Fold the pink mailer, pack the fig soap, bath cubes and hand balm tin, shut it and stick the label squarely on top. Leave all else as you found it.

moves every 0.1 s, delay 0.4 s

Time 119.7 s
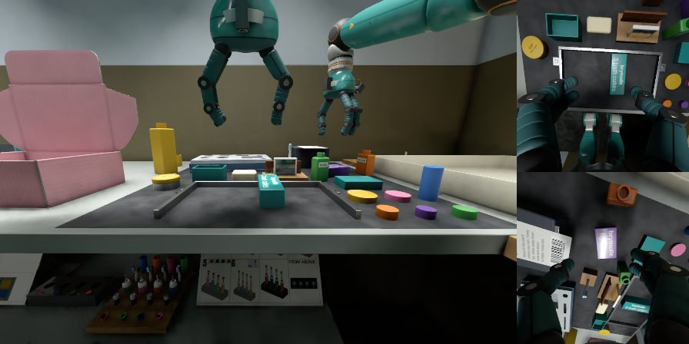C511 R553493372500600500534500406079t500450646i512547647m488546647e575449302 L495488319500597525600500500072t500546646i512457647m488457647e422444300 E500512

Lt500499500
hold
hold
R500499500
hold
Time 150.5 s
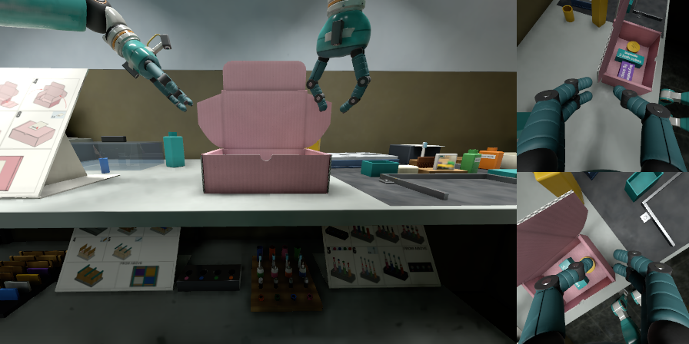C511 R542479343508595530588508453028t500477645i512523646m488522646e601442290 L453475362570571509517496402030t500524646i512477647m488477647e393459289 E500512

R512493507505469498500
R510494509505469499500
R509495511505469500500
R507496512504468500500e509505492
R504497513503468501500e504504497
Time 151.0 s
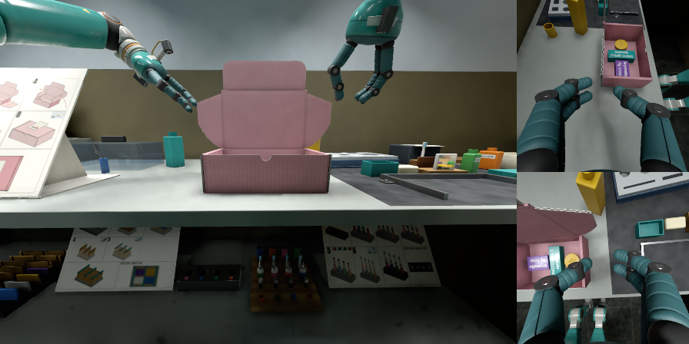C511 R551474346492591541599504510030t500476645i512523646m488523646e613444280 L453475365573568500500500400030t500524646i512477647m488477647e401459295 E500512

R503498514503469502500
R502498515503469502500
R501498515503468502500 L500501500
R500499515503468502500
R500499515503469502500
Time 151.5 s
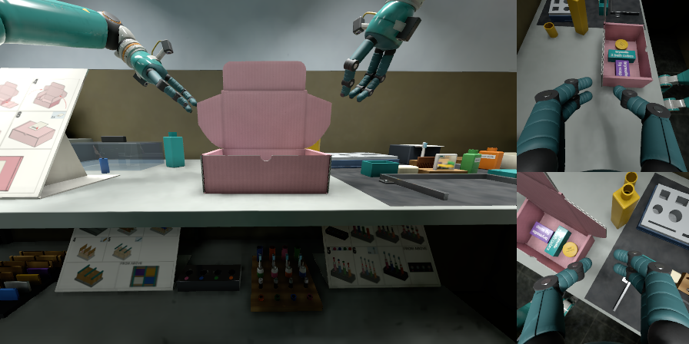C511 R554472353467588535577504564031t500475645i512523646m488523646e617447278 L453475365573568500500500400030t500524646i512477647m488477647e401459294 E500512

R501499515503469502500
R500498515503471502500
R500498512502476502500
R500499509502482501500
R500500505502490500500
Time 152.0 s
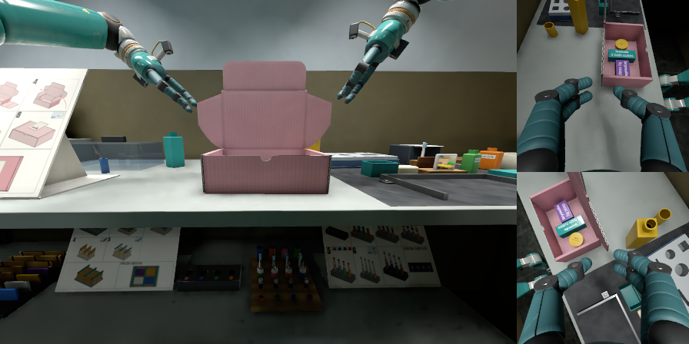C511 R554471360448584513528502596031t500475645i512523646m488523646e607451288 L453475365573568500500500400030t500524646i512477647m488477647e400459294 E500512

hold
hold
hold
R500500500500500500500
R496506500 L504504500
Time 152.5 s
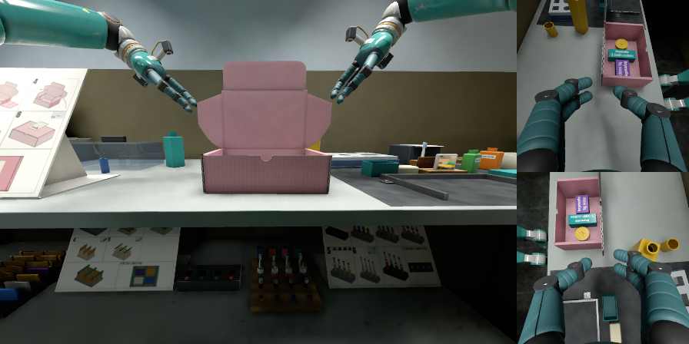C511 R553470364444583500500500600031t500475645i512523646m488523646e595450295 L453475365573568500500500400030t500524646i512477647m488477647e400459294 E500512

R489515500 L511510500
R486520501t500502500i500499500m500498500 L514514500t500497499i500502499m500502499
R487519501t500509497i500493498m500493498 L513512501t500493498i500505499m500505499
R489516500t500504500i500496500m500496500 L511510500t500498500i500502500m500501500
R490515500t500499500i500501500m500500501 L510509500t500492497i500507498m500506498
R490514500t500504500i500497500m500497500 L509509500t500499501i500502501m500502501
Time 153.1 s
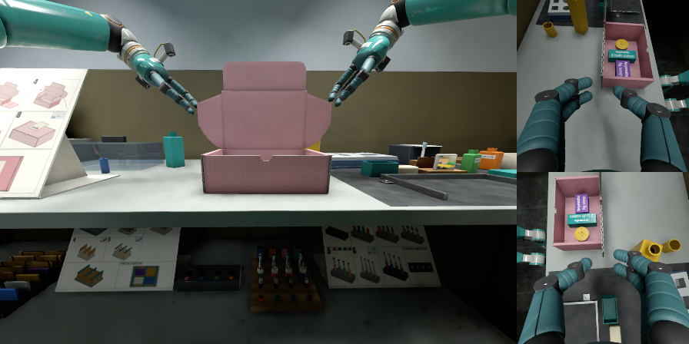C511 R550474364444583500500500600030t500475645i512523646m488523646e596453295 L456478365573568500500500400030t500524646i512477647m488477647e400462295 E500512

R490515500t500501501i500498501m500498500 L509509500t500498501i500503501m500503501
R493511500t500503501i500497501m500495500 L507507500t500499502i500503501m500503501
R497506500t500502501i500497501m500496500 Lt500496501i500505500m500505500
Rt500504500i500495500m500496500 L501501500t500495500i500506500m500505500
Rt500505500i500495500m500495500 Lt500494500i500505500m500505500
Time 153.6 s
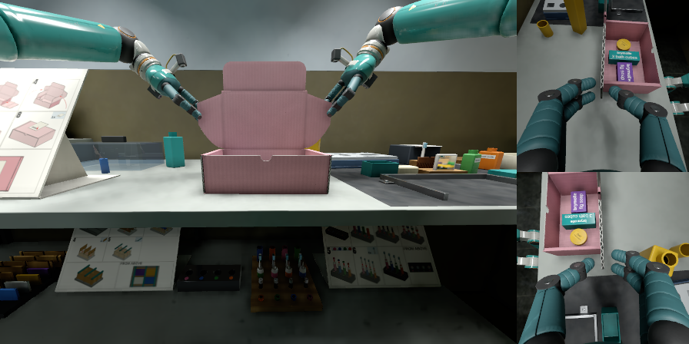C511 R544483364444583500500500600020t500481644i512519646m488518646e596458296 L462483365573568500500500400018t500517644i512482646m488482646e401465295 E500512

Rt500505500i500495500 Lt500494500i500505500m500505500
Rt500504500i500495500m500496500 Lt500495500i500506500m500505500
Rt500505500i500495500m500495500 Lt500495500i500506500m500505500
Rt500504500i500494500m500495500 Lt500498500i500501500m500505500
Rt500505500i500494500m500495500 Lt500494497i500505497m500504498
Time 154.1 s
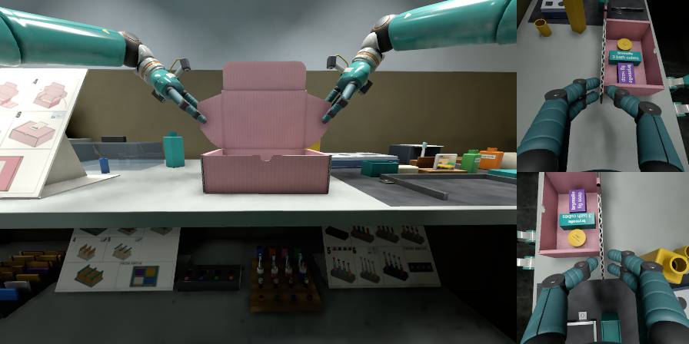C511 R543485364444583500500500600010t500486645i512513647m488512646e597459296 L463485365573568500500500400006t500511646i512489647m488488647e401465295 E500512

Rt500505498i500496498m500496498 L500500500t500484491i500513493m500511494
Rt500514492i500490494m500489494 Lt500476486i500519490m500517491
Rt500522486i500483490m500483490 Lt500476485i500520490m500518490
R500499498500505500500t500523486i500482491m500482491 L500499498500496500500
R500499494500513500500i500482491 L500499494500487500500t500477486m500518491
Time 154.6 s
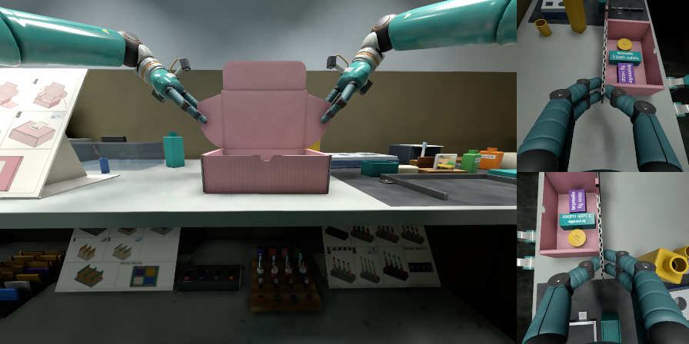C511 R543485364444583500500500600000t500491646i512508648m488508647e597459296 L463485365573568500500500400000t500508646i512492647m488492647e401465295 E500512

R499499489500521500500m500482491 L501499489500478500500
R497498486500527500500e533495476 L502499485500473500500
R495498486500530501500e530491475 L505499484500470500500
R493498486500532501500 L507500484500468500500
R491499487499531501500 L510500485500469499500m500520490
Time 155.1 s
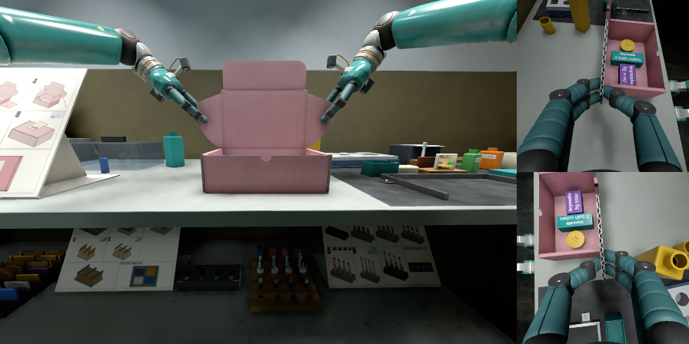C512 R543486363445583508513500599000t500493644i512506646m488507646e604459291 L463485363572568510513500401000t500506645i512493646m488492646e392466289 E500512

R489499488499531501500 L512500487500470499500
R487499490500531501500 L514500489500470499500
R485499491500531501500 L516500490500469499500
R484499493500531501500 L516500492500468499500e522493521
R484499494500532501500 L517500495501468500500
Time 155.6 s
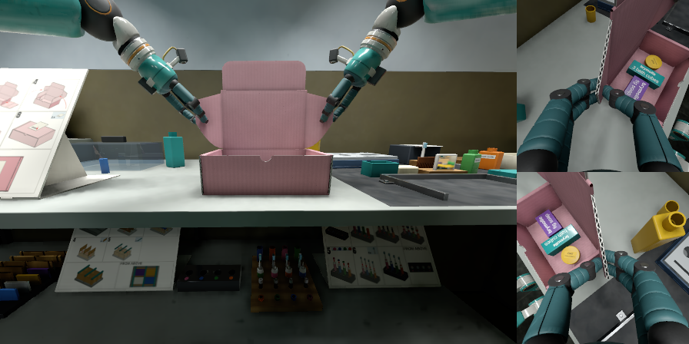C511 R541486356458583536565500576000t500493644i512506646m488508646e615454282 L465485357555569547565500424000t500506644i512493646m488491647e381459278 E500512

R484500495501532501500 L517500496502468500500
R483501496502531501500 L517501496503468499500
R483502495505529501500 L516502496506470499500
R486504493509526501500e471496517 L514504495509474499500
R490508490514520501500 L511508491514480498500e533501516
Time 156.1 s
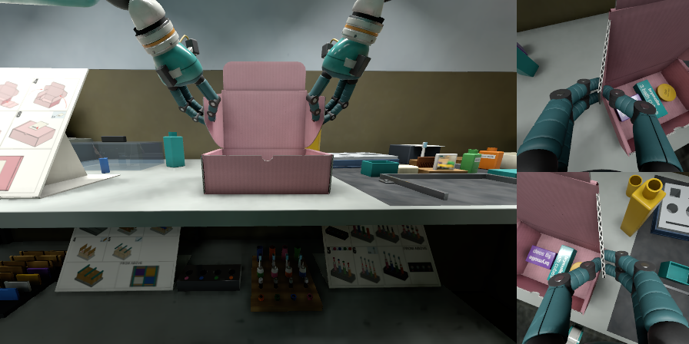C511 R534485352485583554596500527000t500493644i512507646m488507646e607450288 L472485352520568570596500472000t500506644i512493647m488492646e393456289 E500512

R494514486520511501500 L506513486521489498500e520498508
R498518484524503500500 L502517484525497500500e511499504
R501521485525497498500 L499520485525503501500e507500503
R503519489520493497500 L498518489520507503500
R504513493511491495500 L497511494512509505500e508466498
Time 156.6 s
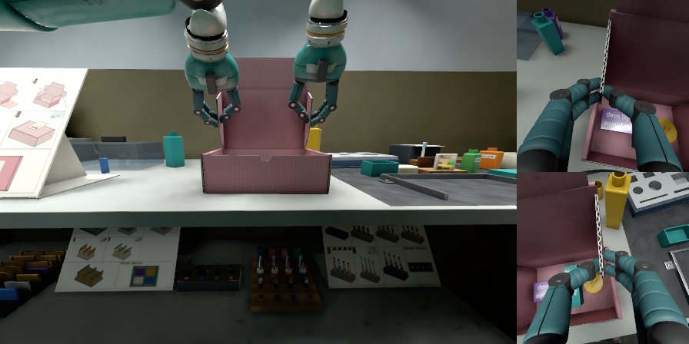C511 R529488348510571569598503482000t500493644i512507646m488507646e596450295 L478488349487555583598496517000t500506645i512493647m488492646e411457299 E500512

R504506498505491494500 L496504497506509505500e521432493
R504505498503491494500 L494503498503508506500e528431490
R504506498501494496500 L495504499501505505500e521458492
L497499502
Lt500478488m500520490
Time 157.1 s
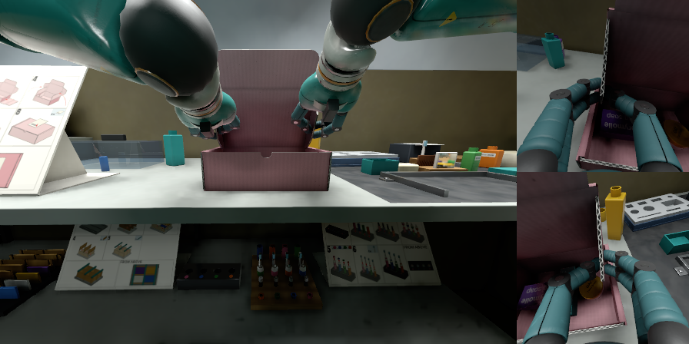C512 R530495342504544590600504493000t500493644i512507646m488507646e602457292 L477495343495522597600495506000t500506645i512492647m488492646e416444298 E500512

hold
Rt500517491i500485493m500485493
Rt500507497i500494498m500494498
Rt500499500i500501500m500501500
Rt500498500i500502500m500502500
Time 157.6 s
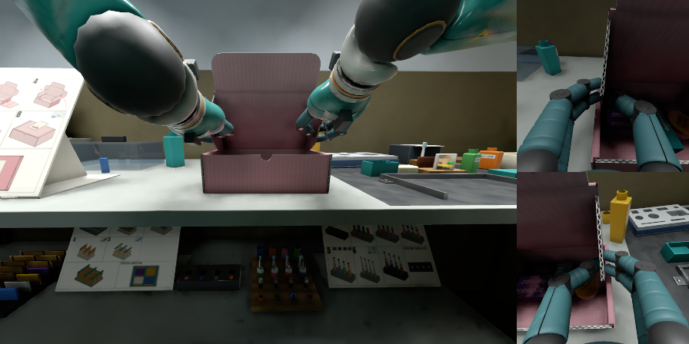C511 R531495342500542591600501500000t500493644i512507646m488507646e604457291 L476495342501521598600500499000t500506645i512493646m488492646e421433297 E500512

Rt500497500i500503500m500503500
Rt500496500i500503500m500503500
Rt500497500i500503500m500503500
R500500501m500502499
Rm500501499
hold
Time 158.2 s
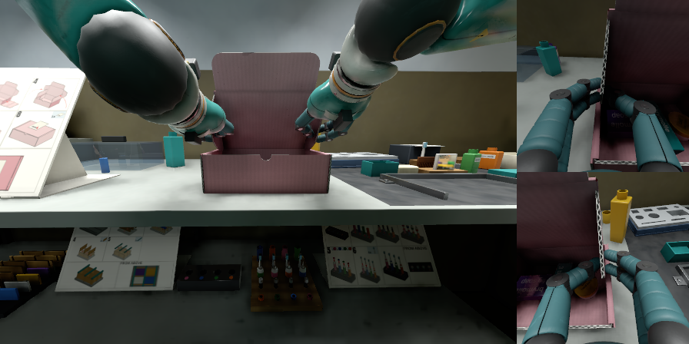C511 R530496342500542591600500500004t500490645i512510647m488511647e604457291 L476495343500520598600500500000t500506645i512493646m488492646e421433296 E500512

hold
Rm500499500
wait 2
R500500499t500497500i500503500m500502500
R500503492496500500500t500488501i500512500m500511501
R500505483492500500500t500480501i500520500m500519501
R500506478490500500500
R501505479489500500500t500489500
R516499488485500500500
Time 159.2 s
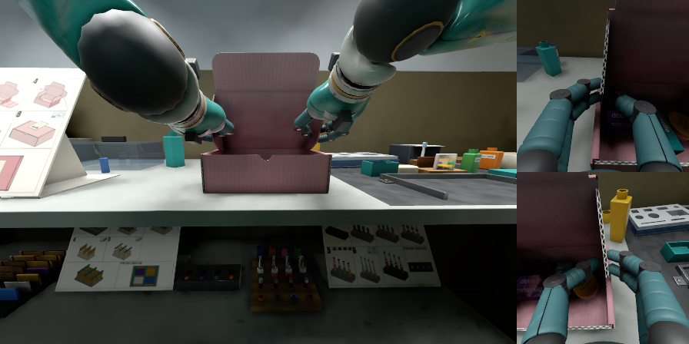C511 R530496341500543590600500500011t500486645i512514647m488514646e604457291 L476495343500520598600500500000t500506645i512493646m488492646e421433296 E500512

R531490497481500500500
R533481503479504506500e532473465
R525474505478508513500
R513470506479512518500
R503469507481514520500
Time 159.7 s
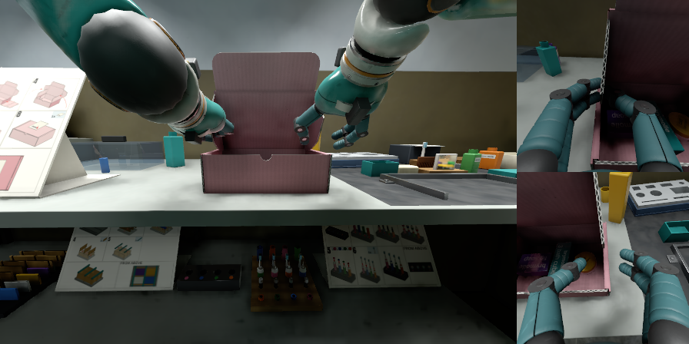C511 R535497332500562578600500500049t500466646i512532647m488532647e611451284 L476495343500520598600500500000t500506645i512493646m488492646e421433296 E500512

R499470508482515521500
R499471508483516521500
R500471507483516521500
R500471507483516521500
R500471508483516521500
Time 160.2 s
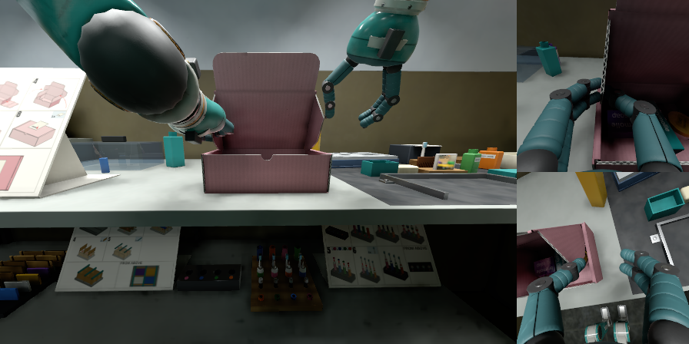C511 R543483335490586550594524477049t500466646i512533647m488532647e617443276 L476495343500520598600500500000t500506645i512493646m488492646e421433296 E500512

R500471508483515521500
R500472507483516521500e497497502
R500472507483516521500e498495500
R498474507483516521500e497499503
R494476508483516520500e495501506
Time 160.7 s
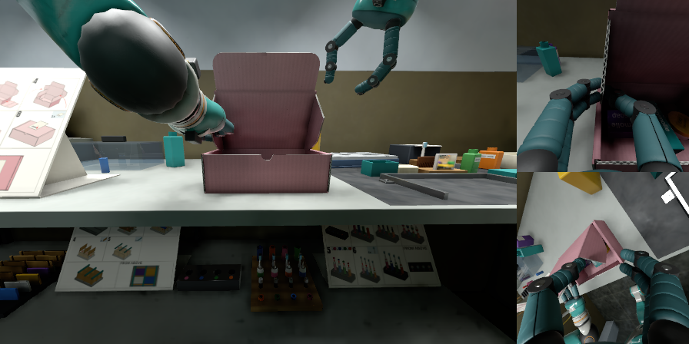C511 R543467338467590527568543440050t500466646i512533647m488532647e615441277 L476495343500520598600500500000t500506645i512493646m488492646e421433296 E500512

R482482510482515517500e489500511
R468488511482514514500
R453499513483513509500
R443507513484510503500
R440511513486508501500
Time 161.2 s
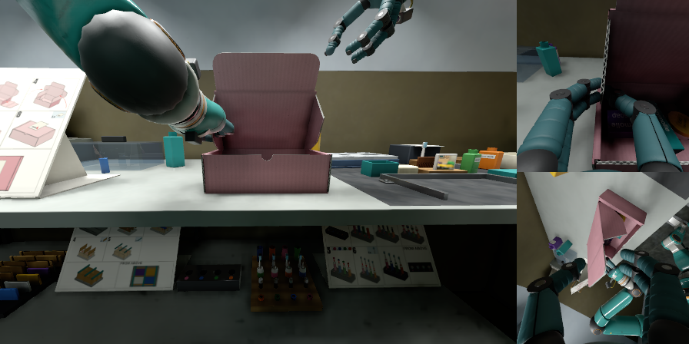C511 R540452342440579514528537411050t500466646i512533647m488532647e612440280 L476495343500520598600500500000t500506645i512493646m488492646e421433296 E500512

R443512511487508501500
R455511506489507500500
R469512500493505499500
R484514491498502498500
R494516483502501496500e510497495
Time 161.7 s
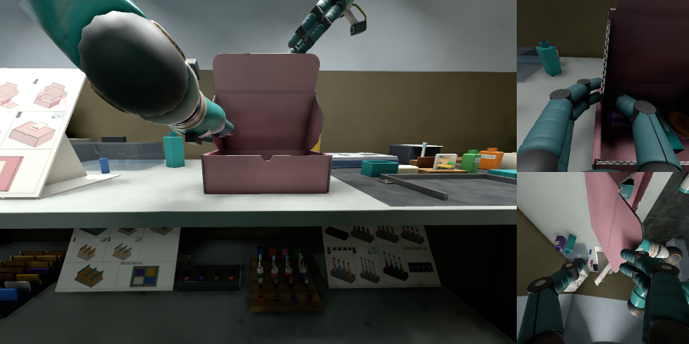C511 R512454348434575503506510401050t500466646i512533647m488532647e592440294 L476495343500520598600500500000t500506645i512493646m488492646e421433296 E500512

R498516480508501493500
R498516478514501491500
R498518480519502489500
R499522484522503486500i500504501
R499524490523504485500i500508502
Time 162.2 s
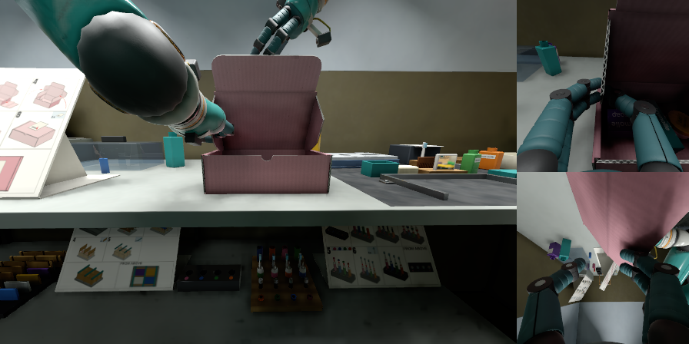C511 R500461344437578503499503400049t500466646i512532646m488532647e590439294 L476496342500521598600501500000t500506645i512493646m488492646e421433297 E500512

R497525495523505485500i500510503
R498527503519506486500i500511503 Lt500477486i500517491m500521488
R498528511514507487500i500512503
R499524519507507488500i500514503
R499517524501506490500 Li500518491m500519490
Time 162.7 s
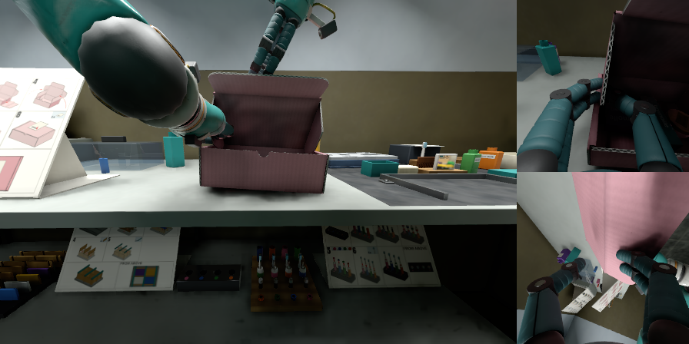C511 R500470337457583537499540408047t500466646i512527645m488532647e594431290 L476496343500520598600500500000t500507645i512494646m488492647e421433297 E500512

R500511528497504493500
R500507528496502496500i500499500
R501503520i500494500
R501501508499501500500i500493499
Rm500498499
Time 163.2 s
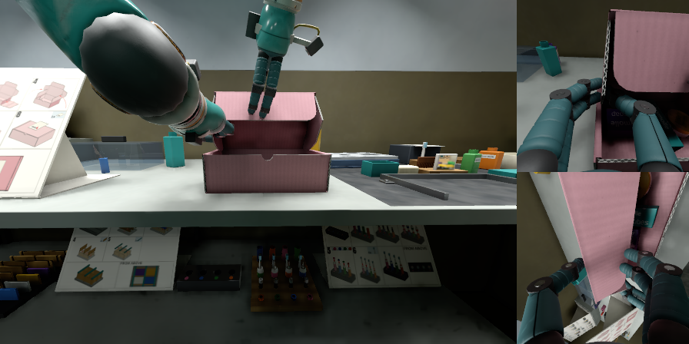C511 R499481345480583552500553415054t500466646i512540648m488533647e582431295 L476495343500521598600500500000t500507645i512493646m488493646e421433296 E500512

R500500501501500500500i500496499m500497499
Ri500496499
Ri500496499
R500499501500500500500i500496499
R500498499494499501500i500496499e499497499
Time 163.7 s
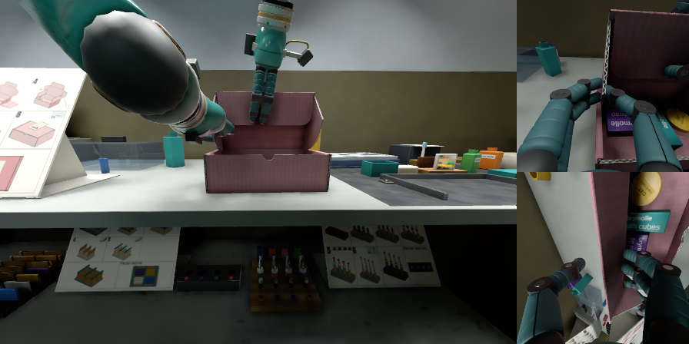C511 R500482351483586549500549413052t500466646i512536647m488534647e580433296 L476495343500521598600500500000t500507645i512493646m488493646e421433296 E500512

R501496497488497501500
R501495495482496502500i500496500m500497501
R501496494477496503500
R500498496474496504500i500495500
R500499498474497504500m500498500 Lt500481490i500515493m500515493
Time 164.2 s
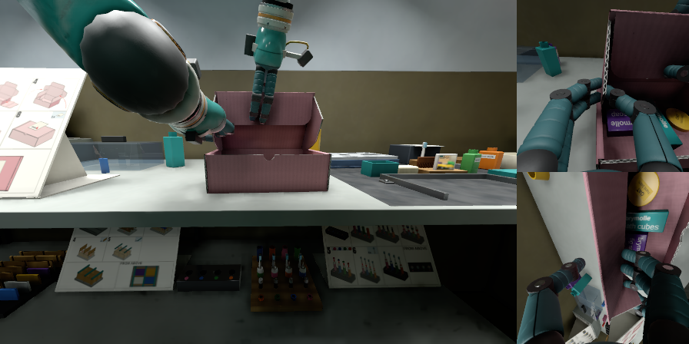C511 R500482350482588543501544410051t500466646i512534646m488534646e579432296 L476495343500521598600500500000t500507645i512493646m488493646e421433296 E500512

R500501498478499504500 Lt500493497i500506498m500506498
R499501498482499503500m500500499 Lt500501500i500499500m500499500
R499500499489499502500m500501500 Lt500502500i500498500m500498500
Rm500502500 Lt500503500i500497500m500497500
Lt500503499i500496499m500497499
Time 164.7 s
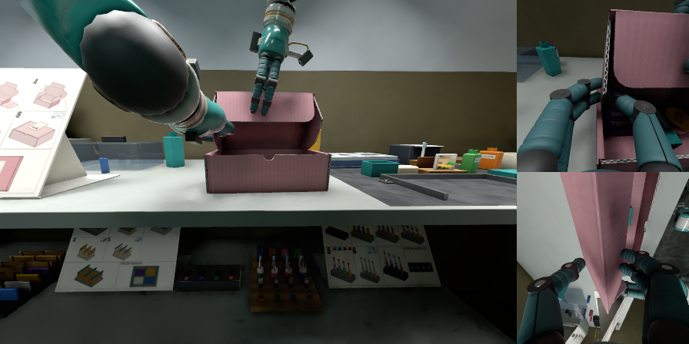C511 R500481347475597501505502400049t500466646i512533647m488532647e571438300 L476495343500521598600500500000t500507645i512493647m488492646e421433296 E500512

L500500499499500500500t500503500i500498500m500497500
L500501495494499499500t500506500i500495500m500495501
Ri500498500 L501502490489498499500m500496501
Rt500502500 L501502486484497500500t500504500i500496500
L501502484481497500500
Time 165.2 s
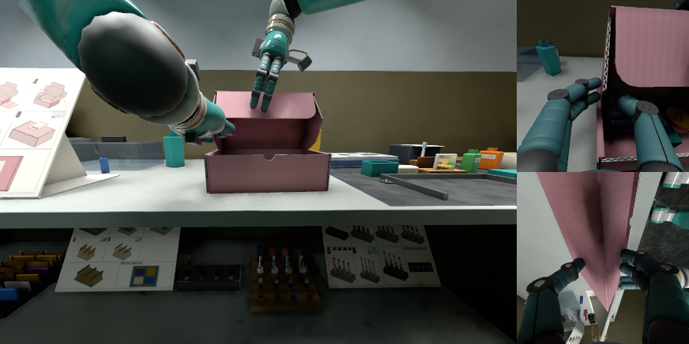C511 R500481347473595488506489401050t500465646i512532647m488533647e567440301 L476495342500521598600500500005t500511645i512489646m488489646e421433296 E500512

L501503484481497499500
Rt500502499i500498499 L499502487483498499500
R500501500 L486497493483499500500e475485481
Ri500499499 L471490497481499500500t500503500i500497500m500497500e456486470
L461483498477501497500t500511500i500489500m500488500e438501461
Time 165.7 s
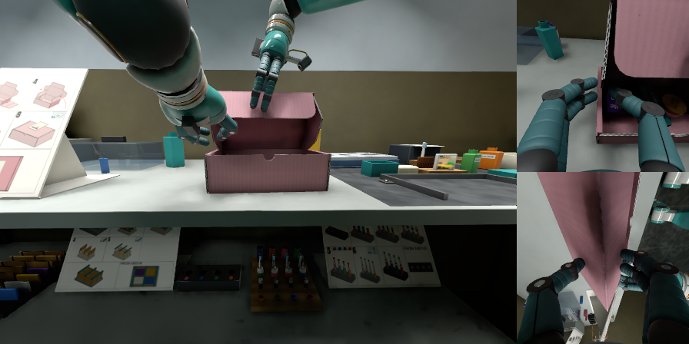C511 R500481347473595488506489401050t500465646i512532647m488533647e567440301 L476497336497545589600500504015t500517646i512484647m488485647e417427292 E500512

R500501499501500499500t500502500 L458477499475502495500t500512500i500488500m500488500e434513458
R499505495506500496500 L463475499477503494500i500491500e451512463
R499509489513500494500t500503500i500498501 L474477498480504494500
R500513486517501494500 L487485499488503496500
R500516485518501495500i500498501 L496495499
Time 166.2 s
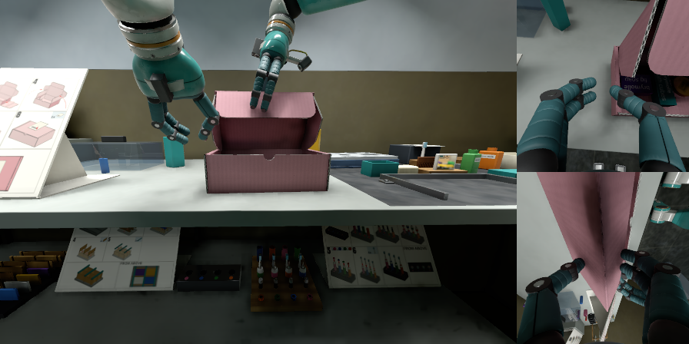C511 R500481347473596488506489401051t500465645i512533646m488533647e567440301 L463492332498575566600498505027t500523646i512478647m488478647e392425276 E500512

R501517486519500498500i500498500
R501516488517500500500
R500511492510500501500t500503500
hold
R500502499500499500500
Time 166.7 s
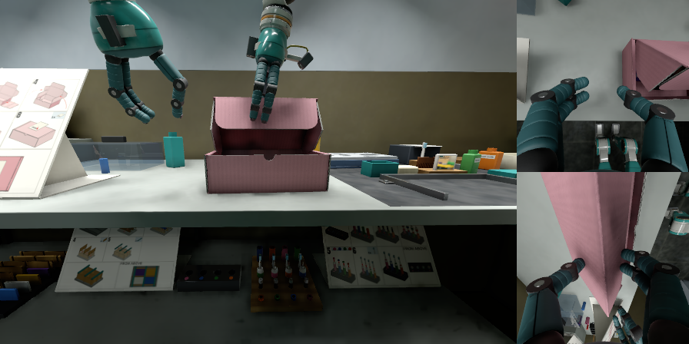C511 R500487341482597515505516401050t500466645i512533647m488533647e578435298 L454485331507588547600492501040t500529646i512472647m488472647e384427268 E500512

hold
Rt500504500
R500502500500500499500
R500506499504500497500
R500511497509501495500
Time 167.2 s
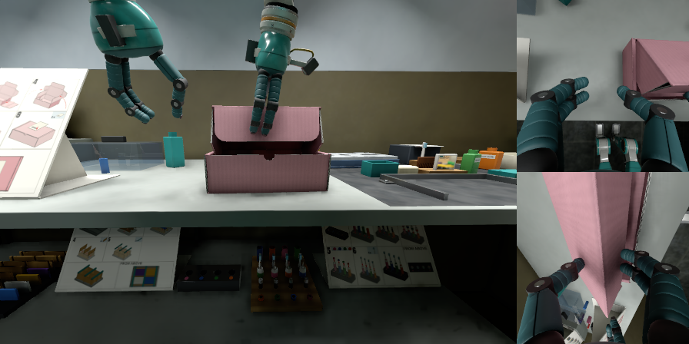C511 R500490338481594528505530405051t500465646i512533647m488533647e582435296 L454485331506588547600492502040t500529646i512472647m488472647e384427268 E500512

R500513495512501495500i500498500
R501514494513500498500e500496498
R501514494512500500500
R501512494511500500500
R501508495504500499500t500504499
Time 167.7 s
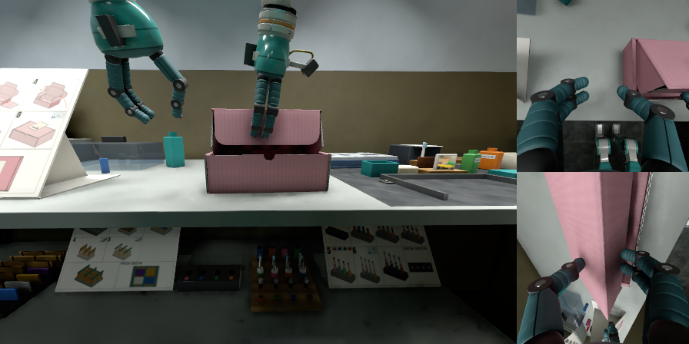C511 R500493338485592537506538408050t500466646i512534647m488533647e581434296 L454485331506588547600492502040t500529646i512472647m488472647e384427269 E500512

R501503497495501498500t500504499
R500498499485502496500
R500495499478502494500i500497499
R499496499474501494500t500506499
R499497500472501496500
